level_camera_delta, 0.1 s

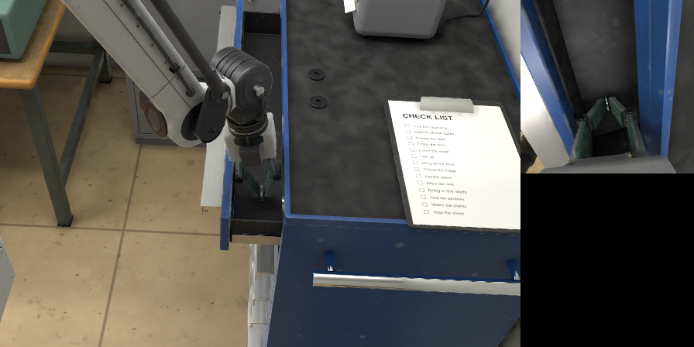R 51 825 716, 19 98 -1, 98 -19 -1, 8. Camera 1708, 4 74 67, 100 -6 0

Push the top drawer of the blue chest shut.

R494491501500501514509
